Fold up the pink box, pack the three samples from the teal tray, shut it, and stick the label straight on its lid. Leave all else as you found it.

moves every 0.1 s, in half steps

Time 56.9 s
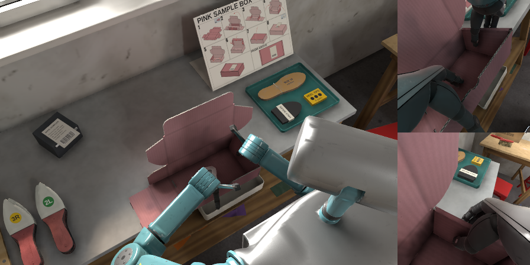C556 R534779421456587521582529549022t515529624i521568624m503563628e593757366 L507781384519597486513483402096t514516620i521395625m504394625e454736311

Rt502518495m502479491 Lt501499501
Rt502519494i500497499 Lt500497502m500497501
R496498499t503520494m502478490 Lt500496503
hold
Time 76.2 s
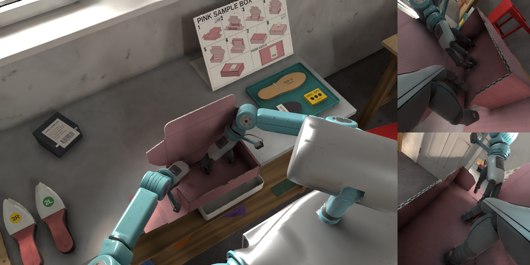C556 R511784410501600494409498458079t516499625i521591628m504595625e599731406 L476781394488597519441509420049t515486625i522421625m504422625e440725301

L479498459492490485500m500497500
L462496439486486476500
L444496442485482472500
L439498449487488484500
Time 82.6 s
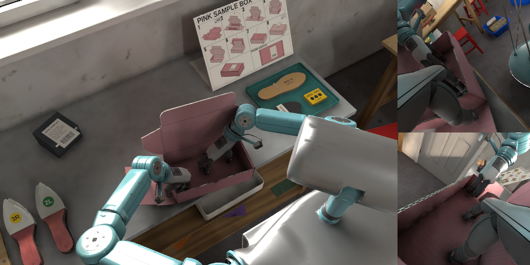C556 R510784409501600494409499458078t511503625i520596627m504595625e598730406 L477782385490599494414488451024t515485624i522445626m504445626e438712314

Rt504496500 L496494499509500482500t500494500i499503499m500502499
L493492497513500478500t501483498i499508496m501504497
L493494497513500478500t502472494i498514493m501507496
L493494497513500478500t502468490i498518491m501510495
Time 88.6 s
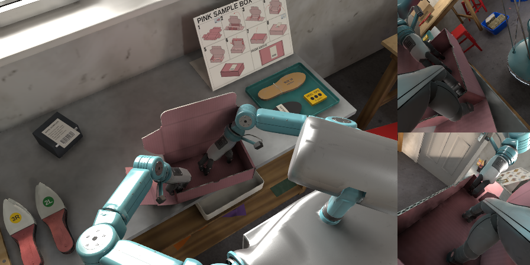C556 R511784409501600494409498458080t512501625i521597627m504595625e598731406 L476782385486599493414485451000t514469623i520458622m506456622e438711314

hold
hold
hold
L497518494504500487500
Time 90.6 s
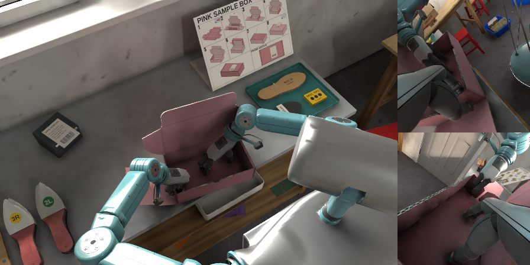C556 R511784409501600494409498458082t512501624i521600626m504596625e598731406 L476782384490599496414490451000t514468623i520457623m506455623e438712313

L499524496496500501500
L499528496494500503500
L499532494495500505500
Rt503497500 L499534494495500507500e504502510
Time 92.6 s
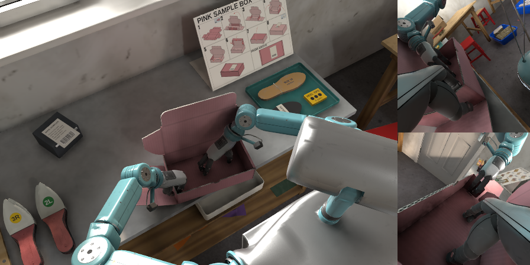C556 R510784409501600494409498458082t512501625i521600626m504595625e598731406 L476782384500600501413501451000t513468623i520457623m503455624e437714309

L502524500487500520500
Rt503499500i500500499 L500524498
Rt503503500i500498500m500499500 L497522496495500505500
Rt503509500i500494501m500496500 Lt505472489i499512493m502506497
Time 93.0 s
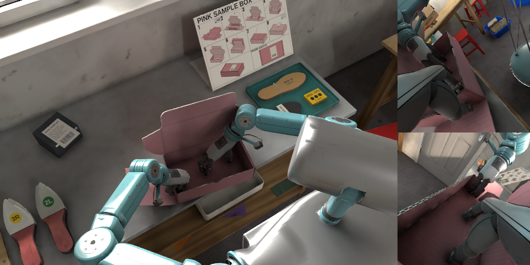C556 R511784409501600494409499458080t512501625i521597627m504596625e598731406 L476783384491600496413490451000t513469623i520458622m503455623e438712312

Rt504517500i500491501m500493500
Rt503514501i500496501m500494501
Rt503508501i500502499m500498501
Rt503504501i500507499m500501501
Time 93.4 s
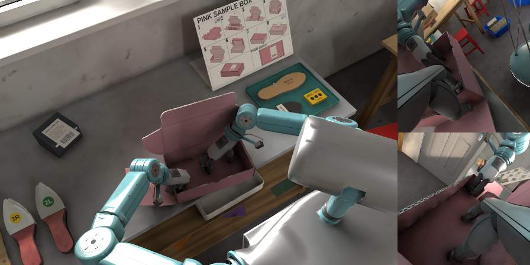C556 R511784410501600494409499458072t512504625i521589628m504592625e599731406 L476783384491599496413490451000t513468623i520457622m504455623e438712313

Rt503501500i500508498m500502500
Rt503498500i500509498m500503500 L497522496498500500500
Rt503497500i500507498m500504500 L499526494496500503500
Rt503497500i500507498 L499530494495500505500
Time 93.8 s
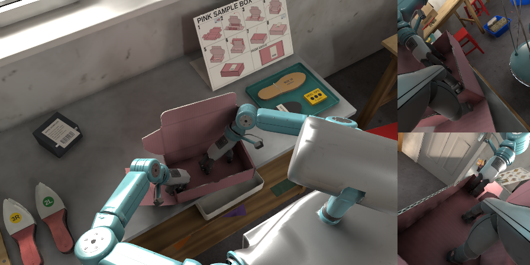C556 R511784410501600494409498458076t512502625i521594627m504593625e599731406 L476783384490599495414489451000t513468623i520458622m504455623e438712313

Rt503497500 L497534494493500507500
Rt503497500 L497534492
Ri501506498
Rm500502500
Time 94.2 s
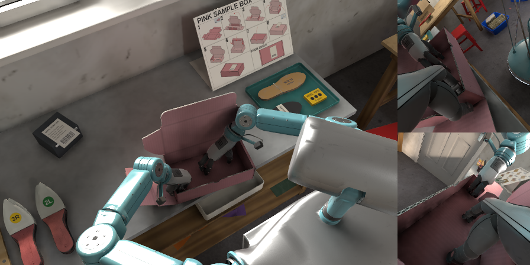C556 R511784409501600494409498458079t512501625i521596627m504594625e598731406 L476784384486599494414485451000t513469623i520458622m505455623e438711314

hold
Ri500504499
Rt503499500
Ri500502499
Rt503500500m500501500
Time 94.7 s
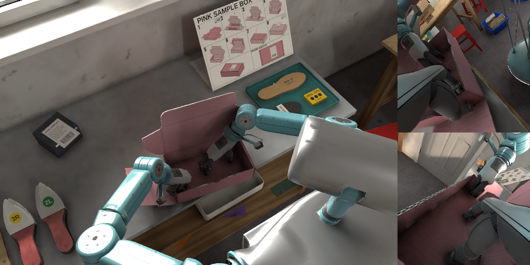C556 R511784409501600494409498458080t512501625i521597627m504595625e598731406 L476784384486599494414485451000t513469623i520458622m505455623e438711314

L497522492
Rt503499500i500504499 L497516492
Rt503498501 L497510492
L497504492
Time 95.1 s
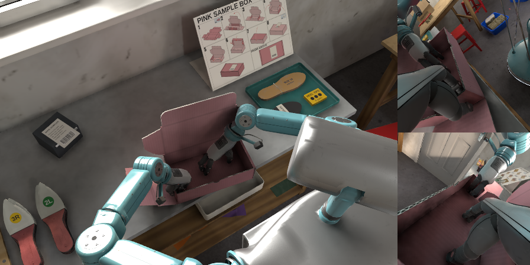C556 R511784409501600494409498458080t512501625i521598627m504595625e599731406 L476783384486599493414485451000t513468623i520457622m504454624e438711314

Rt503497500i500503499 L504504485498494500500e494492491
Rt503499500i500501500 L511504478498488500500
Rt502504500i500498500m500499501 L514504475498486500500m501508495
Rt502510501i500495501m500497501 L516506475498486500500
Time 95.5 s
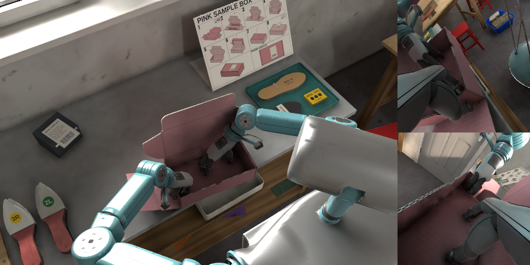C556 R511784409501600493409498458082t514500625i521597627m505596625e599731406 L478783380487599492418484445000t512468623i520457623m503454624e437710312

Rt501511501 L517506477498486498500
Rt501508501i500498501 L519506477498486498500
Rt500504500i500502499m499499500 L521506476498486500500
Rt500502500i500504499 L521506478500486500500
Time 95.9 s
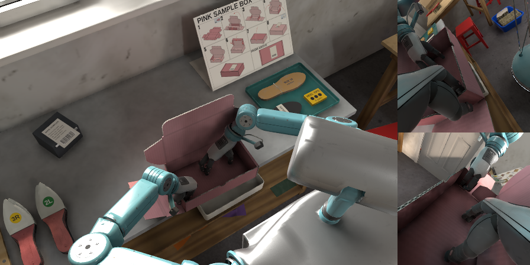C556 R511784409501600493409498458078t516501625i521594627m505594625e599731406 L482783377487599490423484438000t512468623i520457622m503454624e435710308

Rt500501500m499501500 L514506486500490498500
Rt499500500i500504499
Rt499500500
Rt499499500 L501506496498500500500
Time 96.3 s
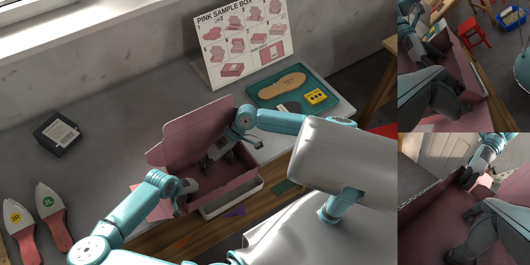C556 R511784409501600493409498458082t516500625i521599626m505594625e599731406 L483783375488599491426485435000t512468623i520457622m503454624e435710307

Ri500502500m499502501
Rt499499500
hold
Rt499499500 L500500502500500500500
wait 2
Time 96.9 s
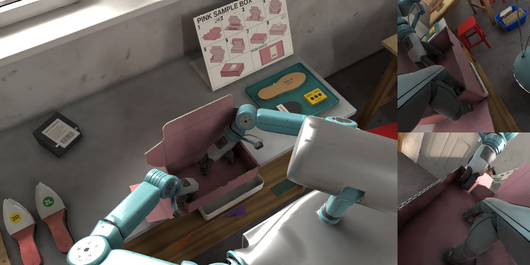C556 R511784409501600493409498458083t516499625i521601626m505594625e599731406 L483783375488599491426485435000t512468623i520457622m503454624e435710307

L500502500
L500500502
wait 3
Lt503480493i499509495m502507496
R507522503500500498500t499500500i500499500 Lt501494499i500503499m501502499
R507522503499500496500 Lt500501500i500499500m500499500
R506524501 L500494500t500501500i500498500m500498500
R506524501501502496500 L500462498498502498500t500501499i500497500m499497500
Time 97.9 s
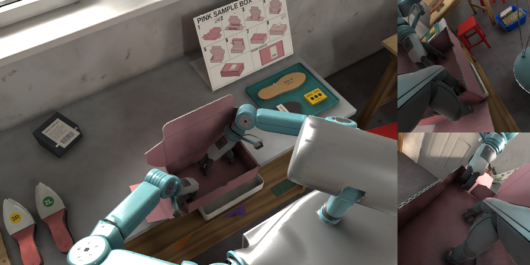C556 R511784409501600493409498458082t516500625i521600626m505594625e598731406 L483782375488599491426485435001t512471624i520456623m503453624e435710307

R506526501t499499500i500501500 L496424499501504496500t500502500m499497500
R507526503501500494500 L488410498508516489500t501505500i500490501m499492500
Rt499499500 L473418494513526480500t502510500i500481502m500486500
L439442485516522475500t502513501i501474503m500479502
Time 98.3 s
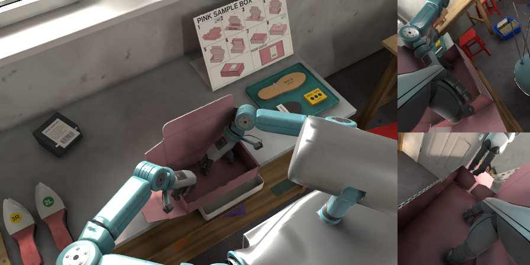C556 R511784409502600494409499458083t517499625i521601626m505594624e598730406 L481765374495600497418494443014t513475624i521447624m502445623e431703301

Rt499500500i500499500 L409466474518510473500t502516501i500477502m501481502
Rt499502500i500498500m499502501 L396480468518504473500t501511500i500483500m502484501
L393486466518502473500t501505500i500491500m502489500
L395502462518500471500t501499500
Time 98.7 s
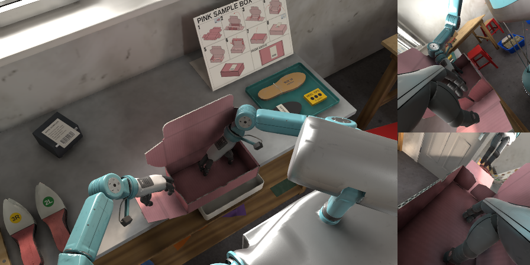C556 R511784409502600494409499458082t517499625i521599626m505594624e598731406 L462759368515598510417518448051t515489624i521422625m504424625e429703285

Rt499501500i500501500 L398518456519498469500t500497500e505512457
Rt499500500i500502500 L399528453519496467500t500497500e506516475
L404534457519496469500e509530494
Rt499499500m499502502 L428560469520498471500e518560523
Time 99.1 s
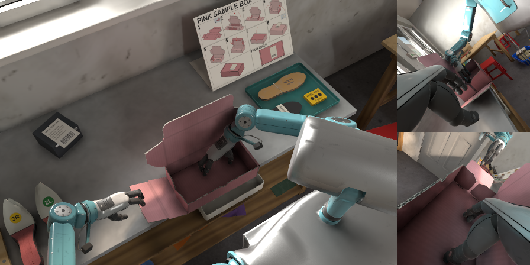C556 R511784409502600494409499458083t517499625i521601626m505594624e598731406 L442763359537590524425544451050t515486624i521421626m504421625e431707279

L455582483518498475500e530584548
L481566493510500484500e527564542
L496532499
hold
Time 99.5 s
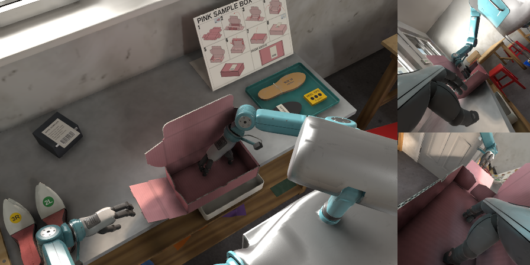C556 R510784409502600494409499458083t517499625i521601626m505593624e598731406 L436774357548582532432558455050t515486624i521421626m504421625e435719286

L500504502498500500500
Rt498500500
L505504507
L513510516
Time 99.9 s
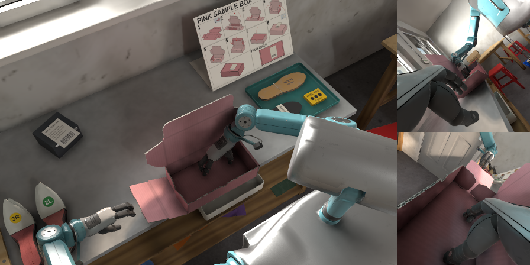C556 R510784409502600494409499458083t517499625i521601626m505593624e598730406 L437775357548582532432557455050t515486624i521421626m504421625e435719286

L524504524e506512501
Rt499501500 L533482529498502502500e500500488
Ri500499500 L539462528495504507500
L545456529493504509500
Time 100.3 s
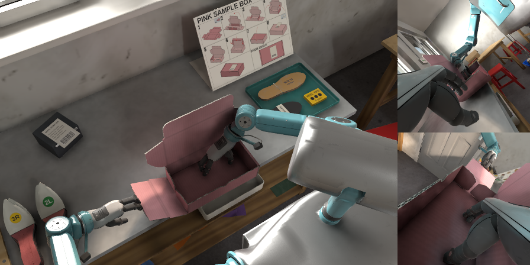C556 R510784409502600494409499458083t517499625i521600626m505593624e598731406 L443771362546583531430555455048t515486624i521422626m504424624e435719284

L552460532492504511500m500496501
Rt499500500i500501500 L554466534490504514500m500495502
L556472536486504516500m500494502
Ri500501500 L560480535485504521500
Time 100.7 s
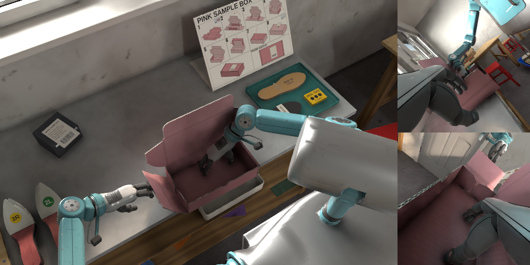C556 R510784409501600494409499458084t516499625i521601626m505593624e598731406 L452761367539588525425547454051t515486624i521421626m504420625e433714282

Rm499503501 L561484537483504523500
Rt499499500 L559482537485502523500
L559484539485502521500m500502501
L559492539487502518500e497486547
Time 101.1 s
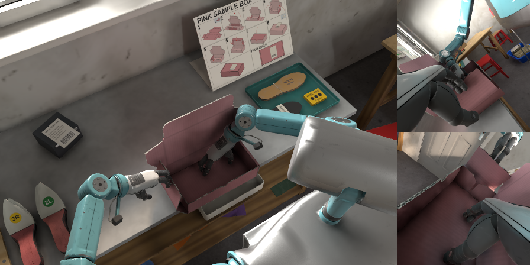C556 R511784409502600494409499458084t516499625i521601626m505594624e598731406 L464756374526595516418530451052t515486624i521421626m504417626e432711288

Rt499499500 L557502538490502514500m500503500e502490548
Rt499501500i500499500 L554510536493502509500
Rm499502502 L548526533495502509500m500501499
Rt499501500 L539544526495502509500
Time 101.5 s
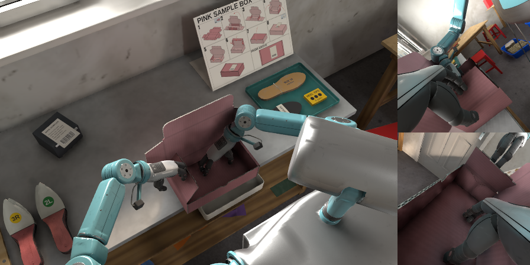C556 R511784409502600494409500458083t516499625i521600626m505594624e598730406 L475759381517598510415520451050t515486624i521422626m504421626e433711298

L527560518494502511500
Rt499500500 L514568510492500513500i500499500
Ri500501500 L505558505492500513500
Rt499499500m499503502 L498532502
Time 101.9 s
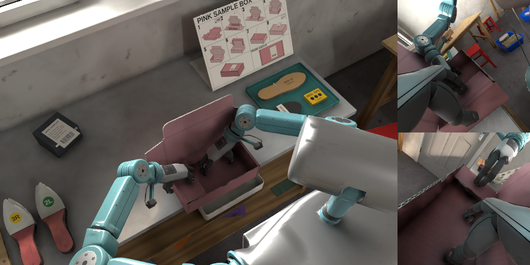C556 R511784409502600494409499458083t516499625i521600626m505594624e598730406 L479770383509599505414510451050t515486624i521421626m504421625e436714304

hold
Lm500499500
Rm499503501
Rt499500500 L498506502498500502500t500498500i500502500
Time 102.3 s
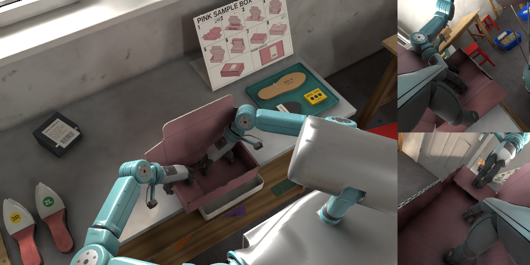C556 R510784409502600494409499458084t516499625i521601626m505593624e598730406 L479771383508600505413509451051t515486624i521421626m504421625e436715304

Rt499501500i500499500m499502501 L495522507495498509500t500495500i500505500
L492540513490498516500
L492544511490500516500t500495500i500499500
R507524503t499500500m499502502 L493540505492500511500t500496500e505500519
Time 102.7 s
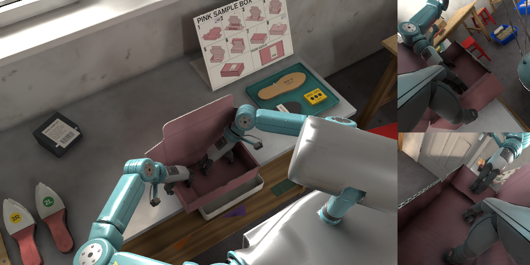C556 R511784409502600494409499458083t516499625i521600626m505594624e598730406 L478777385500600500413500450045t515482624i521423626m504420625e438715308

Ri500501500 L494530501493500509500t500496500
Rt499499500 L496520499495500509500t500497500
L496512499495500509500t500497500
L496508501495500509500t500497500
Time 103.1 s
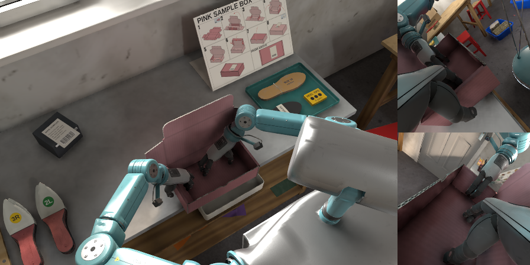C556 R510784409502600494409499458084t516499625i521601626m505594624e598731406 L477781384494600496414493450043t515478624i521420626m504420625e438715310

L496506501495500507500t500497500
Rt499501500i500499500 L496506501497500505500t500497500
Lt500497500
L498506502t500497500
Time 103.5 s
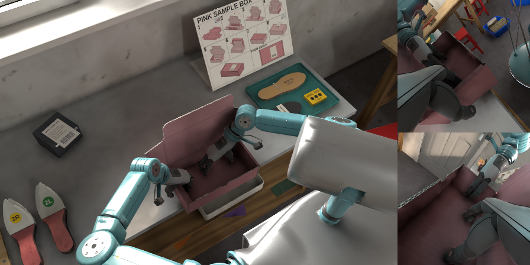C556 R510784409502600494409499458083t516499625i521599626m505594624e598731406 L476782384490599494414489451039t515474624i521420626m504420625e438714312

Lt500497500
Rt499500500i500501500 Lt500497500
hold
Rm499503501 Lt500497500
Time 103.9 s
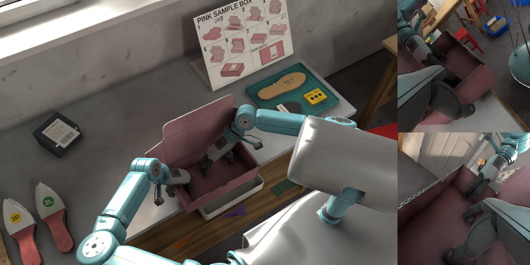C556 R511784409502600494409499458084t516499625i521601626m505594624e598731406 L476782384490599494414489451036t516471624i521420626m504420625e439715312

Rt499499500 L496498501505500493500
L494496499510500484500t499497500
L492494499513498478500
L492494499512500476500t500498500i500501500
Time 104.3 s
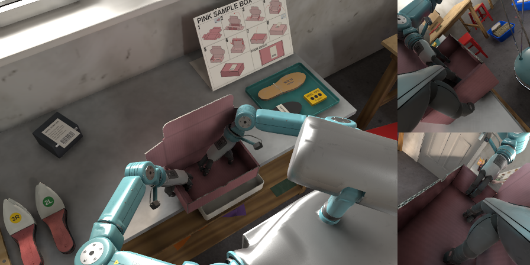C556 R510784409502600494409499458083t516499625i521601626m505594624e598731406 L476781384500600500413500450034t515468624i521420626m504419625e438716307

Rt499501500i500499500m499502502 L492494499513500478500t500498500
L493496497513500478500t500497500
L493496497513500478500i500500499
L494496499513500478500t500498500
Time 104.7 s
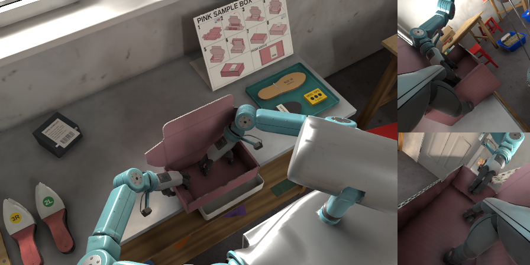C556 R511784409502600494409499458083t516499625i521599626m505594624e598731406 L476780383516598510415519451031t515466624i521419626m504419625e438720302

Rt499500500i500501500 L494498501508500485500t500498500
Lt500498500m500501500
Rt499499500m499503501 Lt500498500i500500501m500501500
Lt500497500
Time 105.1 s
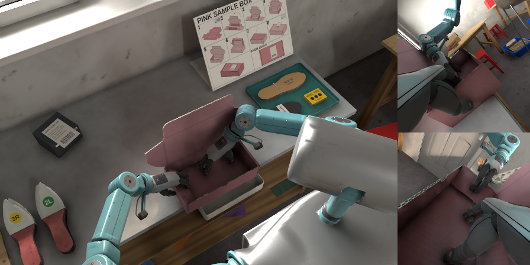C556 R511784409502600494409499458083t516499625i521601626m505594624e598731406 L475779383523597513416526452030t515464624i521418625m504418625e438722300

Lt500497498i500504500m500502499
Rt499500500 Lt501486495i499512499m500506499
Rt499501500m499502502 Lt503476489i499520497m500511498
Ri500499500 Lt503474487i499520496m500511498
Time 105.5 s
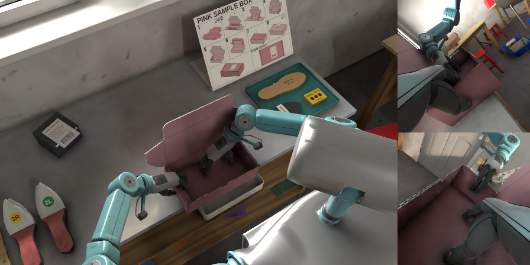C556 R510784409502600494409499458083t516499625i521600626m505593624e598731406 L475780383522597513416526452018t515458623i521426625m504425624e438722300

Lt503474488i500517496m500509498
Li500516496
Rt499501500 L503498506499500504500
Rt499500500i500501499m499503501 L507502507492500513500
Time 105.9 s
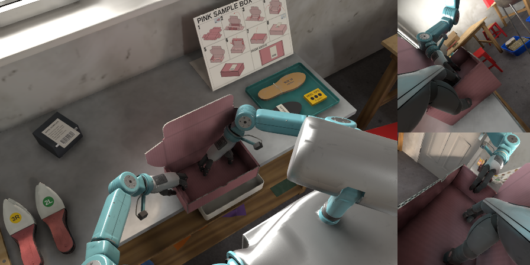C556 R510784409502600494409499458083t516498625i521599626m505593624e598731406 L475780383520597512416523451017t516458623i521427625m504426624e438721300

Ri500501500 L509504507489500520500
L511508508487500522500
Ri500501500 L511512508485500523500e499478535
Rt499499500 L513516508483500523500
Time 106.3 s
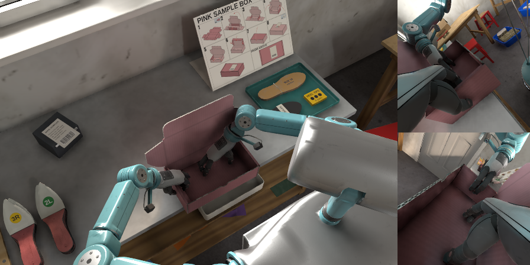C556 R511784409502600495409499458084t516499625i521601626m505594624e598731406 L475779384504600503414505450017t516460624i521429624m504428623e437717305

L511518508487502520500i499513497m500503500
L509518505492502511500t503472486i499513497m500504499
hold
L505518503
hold
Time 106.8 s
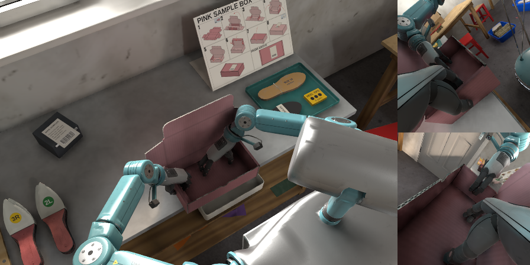C556 R510784409502600495409500458084t516498625i521601626m505593623e598731406 L476779384498600499413498450017t516462624i521430623m504429623e437715308

hold
L502512502503500493500
L500508502509500482500
L498504502513500478500
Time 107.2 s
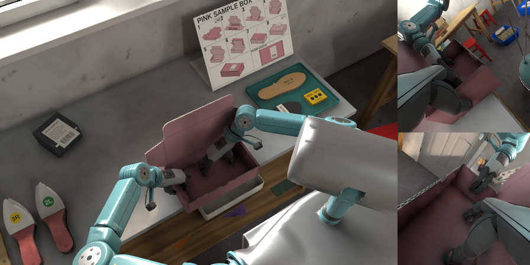C556 R510784409502600494409500458084t516498625i521601626m505593623e598731406 L476779384506600504414507450017t516461624i521429624m504428623e437716306

L498498502513500478500
L500494502512500476500
L501490504515500477500t503474488i500515497m500505499
L503490504510500484500
